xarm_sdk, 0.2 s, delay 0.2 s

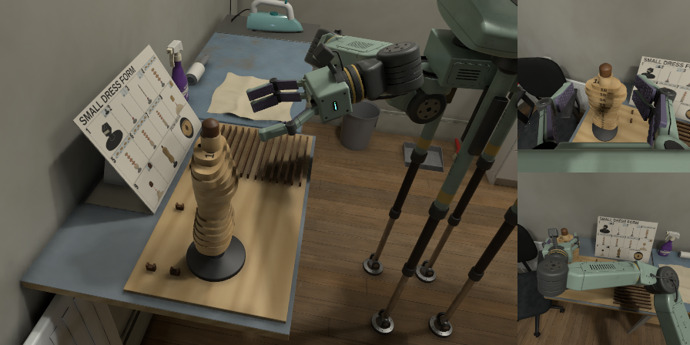R 672 489 391, 92 23 -32, 24 -97 -1, 95. Base. Camera 643 1059 756, 3 -76 -65, -100 -8 4
arm.set_servo_cartesian([672.0, 489.2, 391.0, -178.4, -71.2, 12.4])
arm.set_gripper_position(676)
base.move(0.0, 0.0, 0.0)

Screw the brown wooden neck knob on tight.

arm.set_servo_cartesian([669.5, 487.9, 390.5, -178.7, -71.8, 14.0])
base.move(0.0, 0.1, 0.0)
